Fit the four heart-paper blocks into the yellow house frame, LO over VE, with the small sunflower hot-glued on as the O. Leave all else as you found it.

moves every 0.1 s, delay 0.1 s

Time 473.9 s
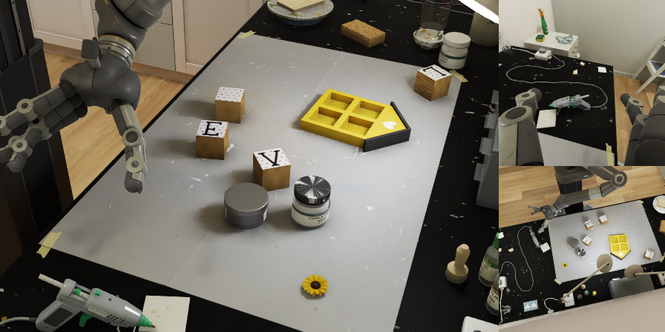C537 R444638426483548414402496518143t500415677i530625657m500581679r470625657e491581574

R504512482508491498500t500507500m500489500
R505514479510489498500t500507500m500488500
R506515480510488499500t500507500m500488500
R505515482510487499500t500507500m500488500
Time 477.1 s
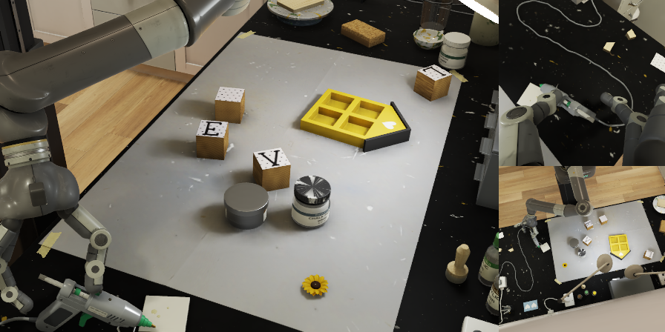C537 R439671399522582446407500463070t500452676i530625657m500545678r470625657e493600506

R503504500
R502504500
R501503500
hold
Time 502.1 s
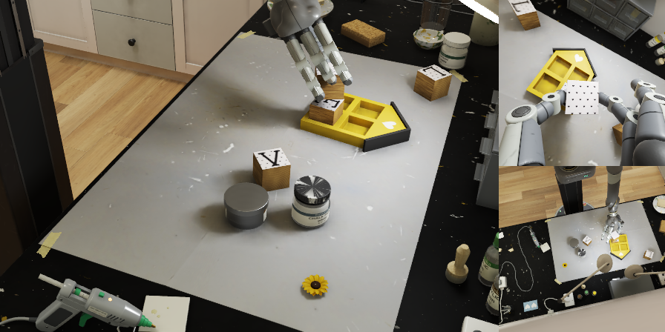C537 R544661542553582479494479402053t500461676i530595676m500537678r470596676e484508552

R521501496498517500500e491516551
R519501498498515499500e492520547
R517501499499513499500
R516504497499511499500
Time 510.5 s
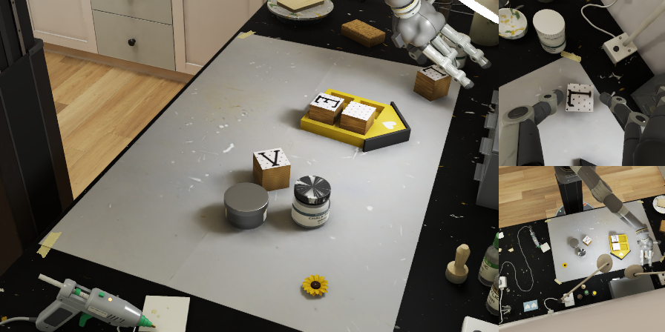C537 R611679583554582520554485417066t500454676i530624657m500543678r470624657e503563530

R500516500
R500510500r500501499
R500504500
hold
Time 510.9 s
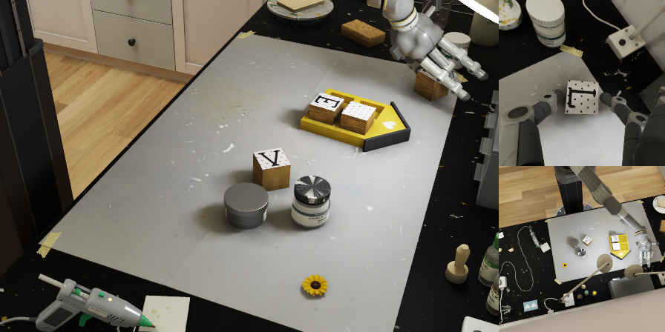C537 R611685583554582520554485417066t500454676i530625656m500543678r470623658e503570531

Rr500502498
Rt500504500m500496500r500502498
Rt500505500m500495500
Rt500505500m500495500r500502498
Rt500505500m500495500
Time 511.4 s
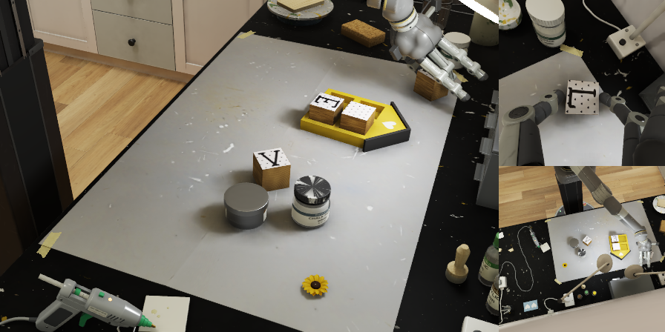C537 R611685583554582520554484417061t500456676i530625656m500541678r470623659e503570532

Rt500505500m500495500
Rt500501500m500499500
Rt500503499i500499501m500495499r500502498
Rt500506499i500494505m500490498r500499501
Rt500508498i500493506m500487497r500494505
Ri500492506r500492507
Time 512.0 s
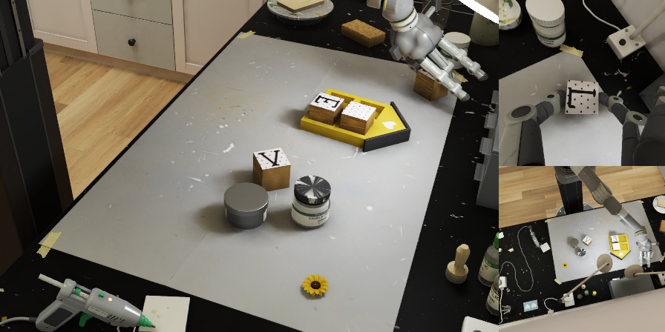C537 R611685583554582520554484417054t500460676i530623658m500537678r470621660e503570532

Rt500509498i500492506m500487497r500491507
Ri500492506r500493505
Ri500492505r500495503
Ri500492505
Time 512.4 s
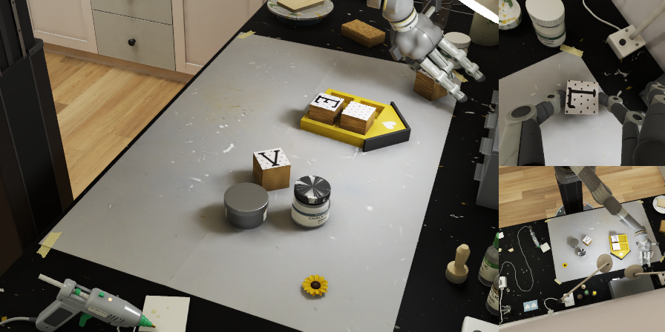C537 R611685583554582520554484417053t500461676i530613666m500537678r470611668e503570532

R500495500i500492505r500501500
R499490500i500492505
R499481499i500492504
R497475498500499500500i500492504r500499500
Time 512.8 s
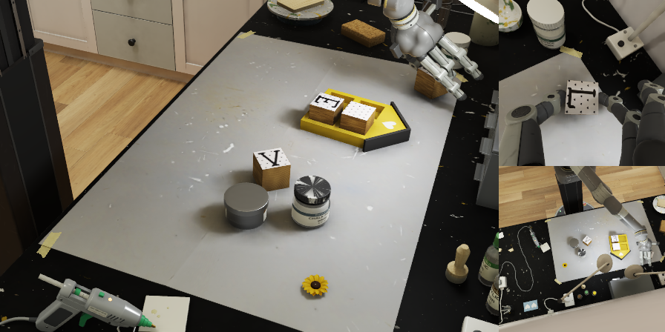C537 R611683583554582520554484417053t500461676i530603672m500537678r470606671e503568531

R493470494500497499500i500494503r500497502
R485471489500495499500r500495503e497459484
R476475482500492499500e494454482
R468481478500490499500e492455482
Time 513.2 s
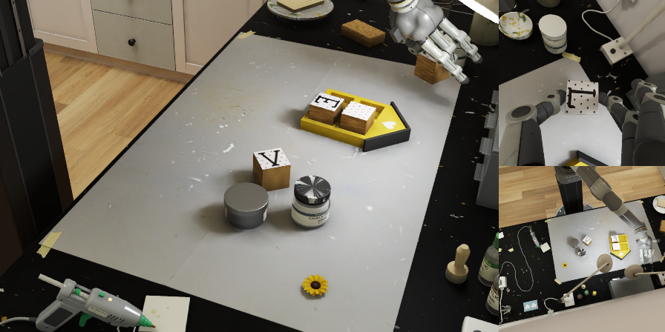C537 R608671580554581522557483420053t500461676i530595676m500537678r470605672e503553527

R468488478500489499500e491460493
R469494481500490499500e491464510
R470494480499490498500e491468511
R464494475500488499500e490472498
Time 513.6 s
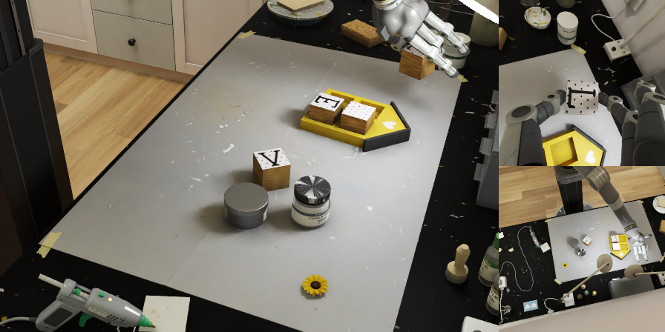C537 R595665571553580530568482429053t500461676i530595676m500537678r470602673e499535526

R460494471500487498500e490477483
R460498471500487498500
R463502473501488498500
R470508480501490499500
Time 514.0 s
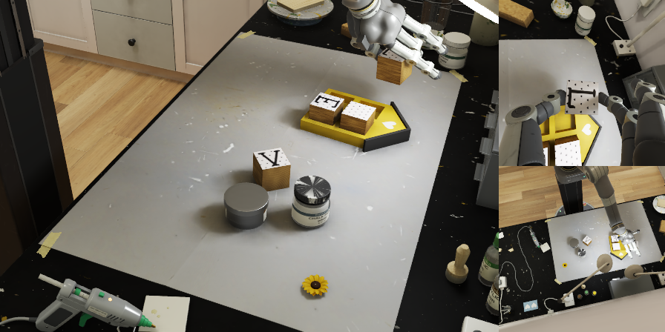C537 R579662559549578539579479443053t500461676i530595676m500537678r470602673e495524522

R478513485501492499500
R488518491500495500500
R494522496500498500500
R498520499
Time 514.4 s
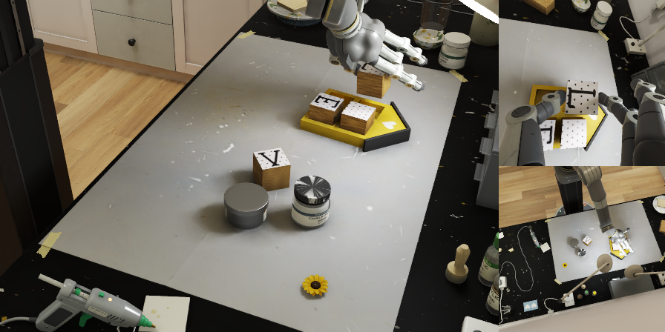C537 R569667552545577545585478453053t500461676i530595676m500537678r470602673e495526515

R500517499
R500512499
R500508500
hold
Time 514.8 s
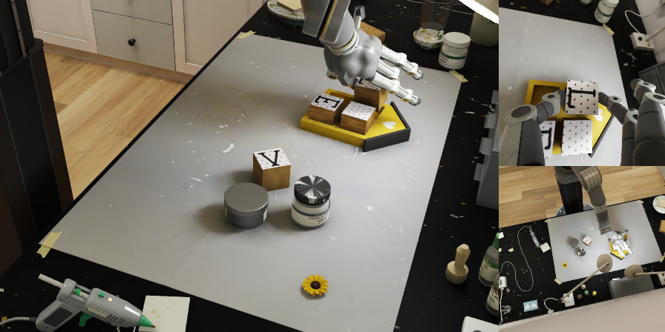C537 R568675552545577546585478453053t500461676i530595676m500537678r470602673e497532514

hold
hold
hold
hold
R500502500499500500500
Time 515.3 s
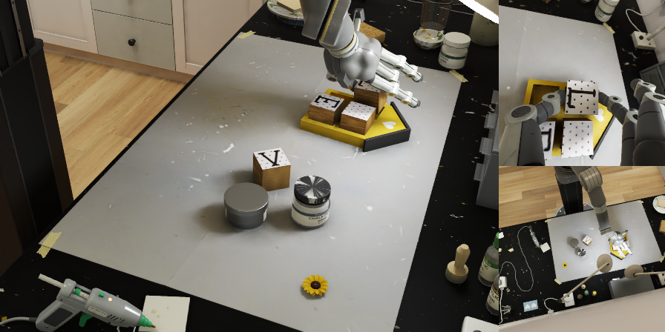C537 R569676552545577546585478453053t500461676i530595676m500537678r470602673e497533514

R500504500
R500505500499500501500
R500504500
R499503500500500500500
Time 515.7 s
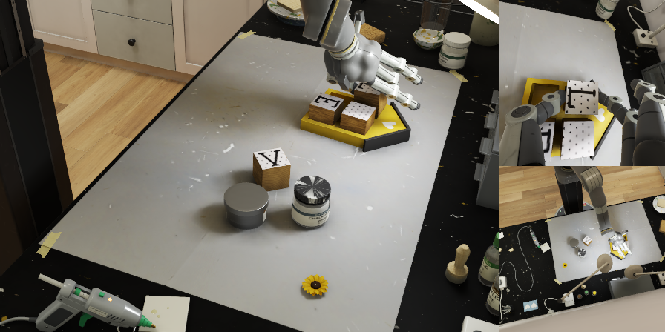C537 R569678552545578545586478453053t500461676i530595676m500537678r470602673e498534515

R498502500
R497501499
R496501499
R498501500499500503500
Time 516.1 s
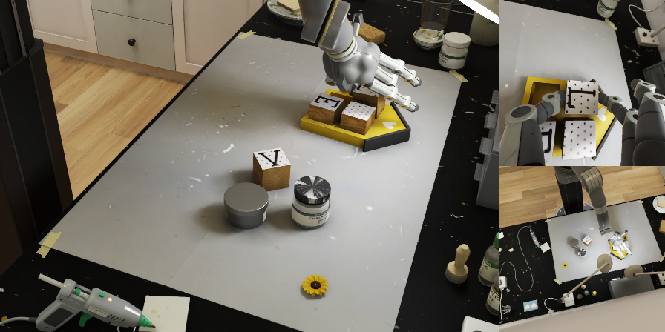C537 R568679552545577545585478453053t500461676i530595676m500537678r470602673e498535515

R501502500499500505500
R503502501499500506500
R503503501498500506500e501501504
R502504501
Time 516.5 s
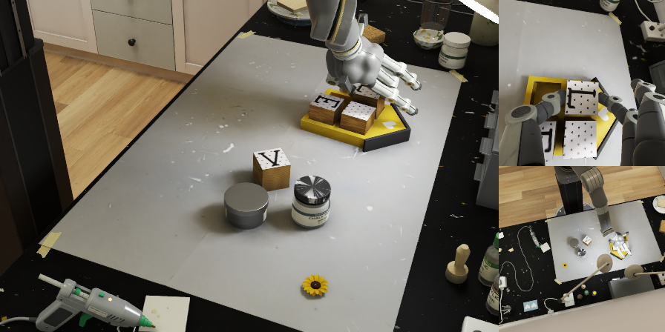C537 R568680552539581543587483453053t500461676i530595676m500537678r470602673e498535516

R502506500499500501500
R502507500
R501506500500500500500t500506499m500491498r500499500
Rt500502500m500497500r500499500
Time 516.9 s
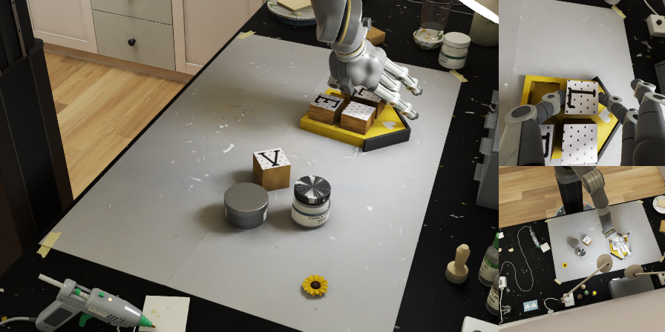C537 R569683552537583542587484454053t500461676i530595676m500537678r470602674e499537517

R500501499t500499500m500501500r500501500
Rt500498500m500502500
R500500500t500497500m500503500
hold
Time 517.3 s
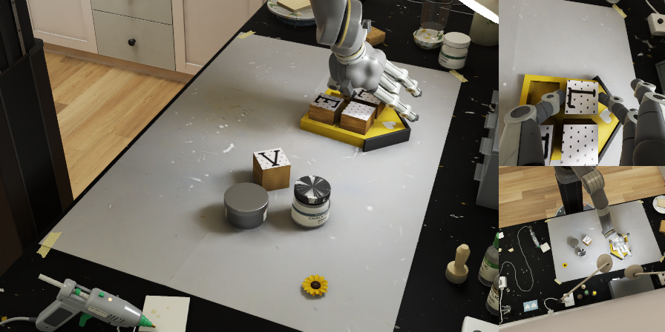C537 R569684552537583542587484454057t500458676i530595676m500539678r470603673e499538517

hold
Ri500511494r500505496
Ri500517491r500510493
Ri500517490m500501500r500517487
Ri500516489r500516488
